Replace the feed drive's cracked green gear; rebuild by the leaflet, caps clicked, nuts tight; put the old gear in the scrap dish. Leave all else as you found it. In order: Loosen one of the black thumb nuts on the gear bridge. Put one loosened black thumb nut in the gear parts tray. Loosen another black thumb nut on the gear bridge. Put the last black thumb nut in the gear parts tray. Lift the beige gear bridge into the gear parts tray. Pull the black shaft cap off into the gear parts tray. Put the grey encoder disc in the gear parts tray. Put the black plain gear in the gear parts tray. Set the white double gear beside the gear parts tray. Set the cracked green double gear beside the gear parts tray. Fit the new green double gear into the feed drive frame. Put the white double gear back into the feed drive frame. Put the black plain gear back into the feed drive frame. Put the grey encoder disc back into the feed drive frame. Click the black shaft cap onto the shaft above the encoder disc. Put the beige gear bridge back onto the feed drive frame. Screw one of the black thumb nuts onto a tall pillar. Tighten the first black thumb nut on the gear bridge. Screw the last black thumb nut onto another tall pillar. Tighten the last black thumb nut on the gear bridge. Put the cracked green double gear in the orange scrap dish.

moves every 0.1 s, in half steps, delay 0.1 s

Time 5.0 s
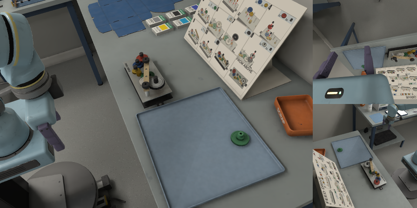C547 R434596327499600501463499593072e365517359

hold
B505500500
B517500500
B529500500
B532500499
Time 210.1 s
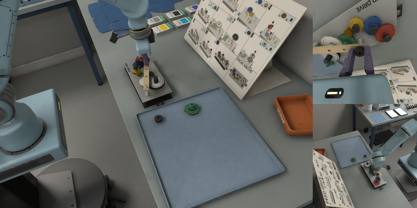C547 R475629420500600500504500600023e414533393

R514502493502616501500
R513502490502616501500
R510502487500616500500
R508502486500614500500
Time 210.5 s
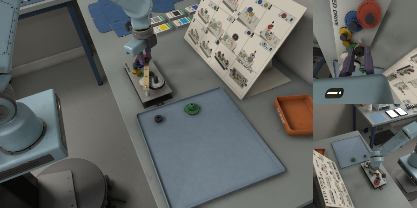C547 R478629419500600500578500562023e412534400

R505502485500616500500
R503502484500614500500
R501502483500608500500e493504521
R498502484500598500500
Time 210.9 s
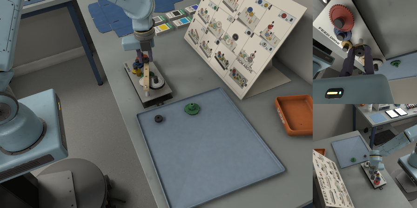C547 R479629416500600500599500484023e411535405

R497502488500584500500
R496502489500572500500
R496502489500566500500
R495502491500566500500
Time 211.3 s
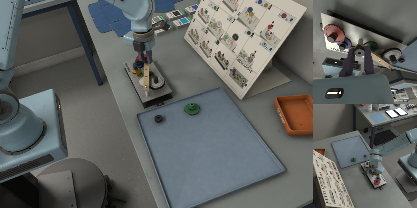C547 R478629415500600500574500433023e409536410

R493502491500566500500
R492502492500566500500
R494502493500550500500
hold
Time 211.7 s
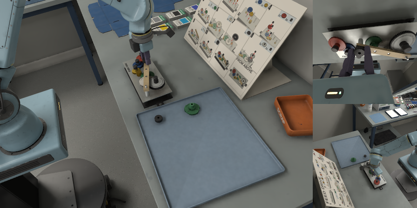C547 R477629414500600500540500408024e407537414

R499502497500508500500
hold
R501502498500502500510
R502502494500502500506
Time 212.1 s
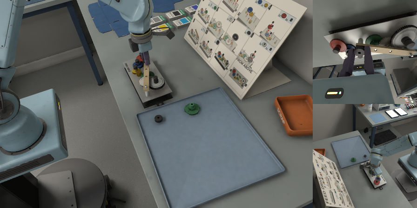C547 R477629414500600500537500407024e407537414

R503500493500502500510
R501498494
hold
R500494500
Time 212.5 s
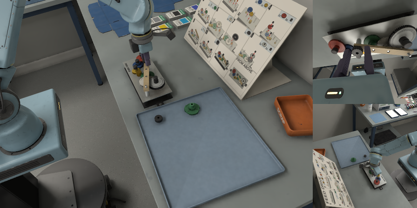C547 R477629412500600500536500407034e407537414

R500484500
R501470498500492500500
R501462494500482500500
R503468484500460500500
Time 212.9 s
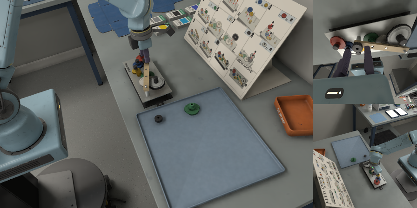C547 R477624412500600501542500409034e405535412

R506482472498430499500
R508494457497410501500
R507500449499402502500
R508500440500400500500
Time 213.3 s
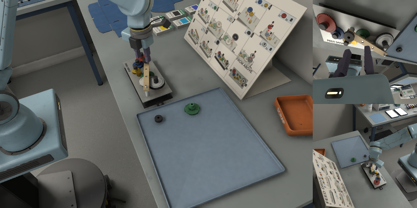C547 R478621404500600500587500450034e407532402

R510500437500402500500
R511500435500402500500
R512500433498404499500
R508500436498408499500
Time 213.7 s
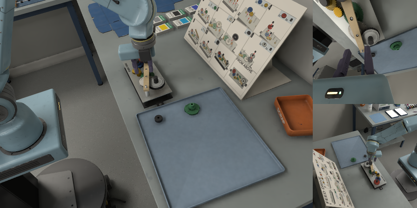C547 R480621390500600500598500520034e410530390

R508500436499406502500
R509500434499406502500
R510500437498408499500
R509500443498406499500
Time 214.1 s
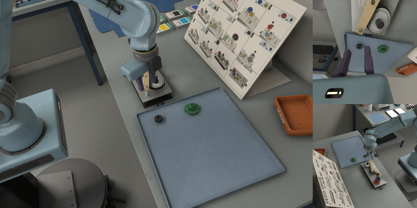C547 R482621376500600500562500578034e412530380

R506500450500404500500
R505506459500408500500
R504514465500418500500
R505530478500442500500
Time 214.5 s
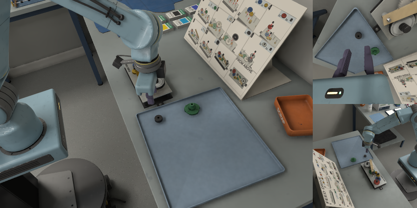C547 R483623367500600500500500600034e414530371

R502548490498470499500
R499558497498488499500
R498558499
R501546498
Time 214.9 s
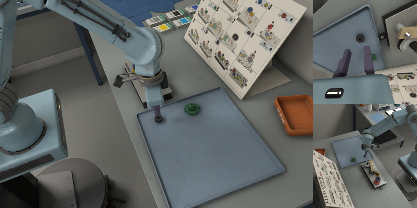C547 R484634365500600500486500599034e420534370

R500532500
R500516500
hold
hold
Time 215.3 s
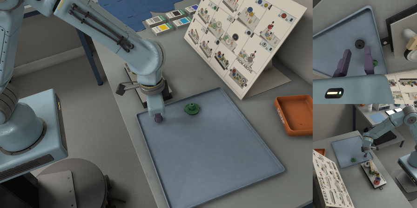C547 R484639365500600500486500599034e422535370

R500500500
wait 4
R499506502502500501500
R498514504
R498522504
R501526503
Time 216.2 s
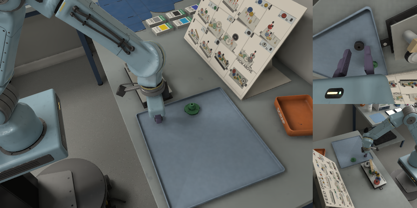C547 R484641366500600500486500599034e423536370

R502524501
R501518498501502498482
R500508496
R499502493500500500500
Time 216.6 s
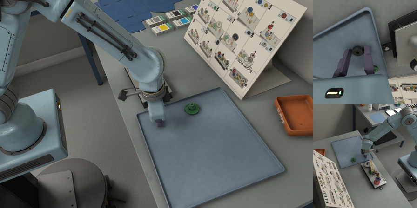C547 R484645366500600501487499599028e425538369

hold
R501500498
hold
hold
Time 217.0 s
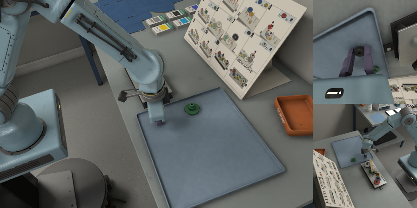C547 R484645365500600501486500599023e425538369

R500500500500500500490
hold
hold
R500488500
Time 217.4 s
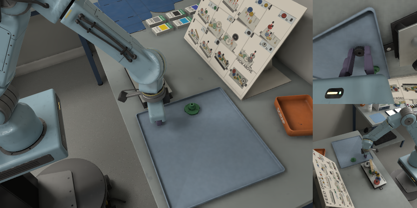C547 R484645365500600500486500599023e425538369

R500474500
R500454500
R500438500
R500426500
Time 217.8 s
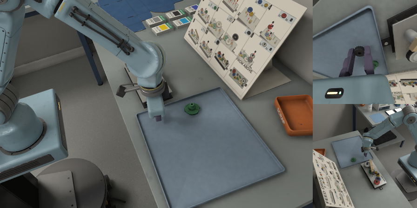C547 R484636365500600501486500599023e420534369

R500424500500498500500
R499436502500488500500
R498452504500472500500
R497474507499444502500
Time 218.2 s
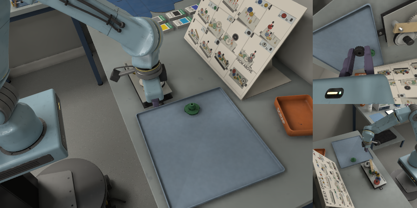C547 R484622366500600501476500597023e414530369

R495488511500416500500
R492498514500398500500
R490500518500390500500
R489500526498386499500
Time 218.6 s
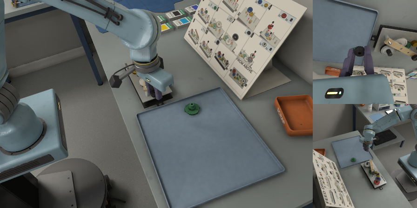C547 R482621368499600501419499558023e412529366

R487500529498386499500
R484500532500384500500
R485500530500388500500
R485500529500388500500
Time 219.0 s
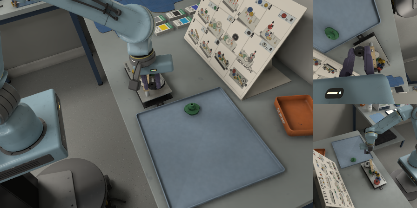C547 R479621375499600500403499477023e410528363

R488500528500384500500
R490500522500388500500
R492502518500390500500
R494512513500404500500
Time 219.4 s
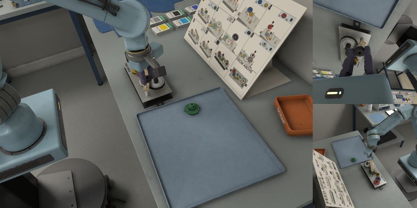C547 R477621380500600499453499412023e410528360

R496522509500426500500
R498522506500454500500
R499516502500478500500
R499510502
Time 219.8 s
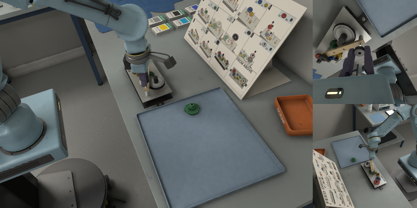C547 R476625381500600499490499401023e412530358

hold
hold
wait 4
R501500498
hold
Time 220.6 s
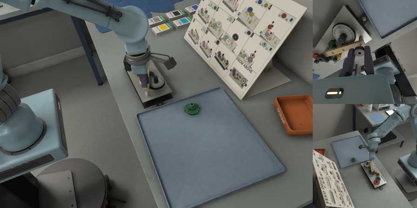C547 R476626382500600499490499400023e412530358

R501504498
R500508500
R500510500
R500510500501500498500
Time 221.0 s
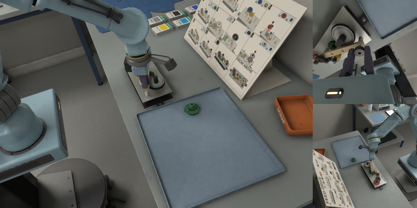C547 R476627381500600499490499400023e413531357

R500510500
R500510500
R501510498
hold
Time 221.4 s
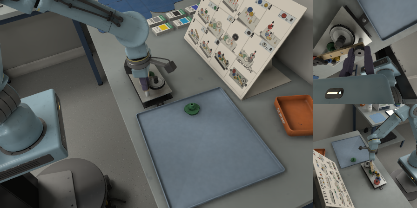C547 R476629382500600500490500400023e414531357

hold
R498502499500536500500
R493500501502576501500
R492500503502596501500
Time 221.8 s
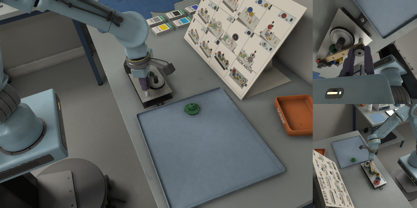C547 R475629382500600500464500407023e413530359

R491500505502604501500
R493500506502608501500
R494500508502608501500
R498500510502610501500
